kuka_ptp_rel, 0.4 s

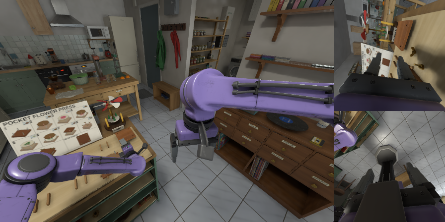R joints 152 41 67 119 -7 -108 102, 340 -114 1227, 0 0 -100, 0 -100 0, 94. L joints 93 22 52 96 -21 113 1, 630 186 971, 85 48 -21, -19 -10 -98, 45. Torso joints 802. Camera 138 -12 1536, 81 -11 -57, -14 -99 0

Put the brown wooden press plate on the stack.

R: PTP_REL {A1 0.06, A2 -0.07, A3 0.05, A4 0.04, A5 0.04, A6 0.04, A7 0.07}
L: PTP_REL {A1 -7.21, A2 -6.75, A3 4.23, A4 -18.51, A5 4.29, A6 -11.97, A7 1.64}
L: GRIP(58.1)
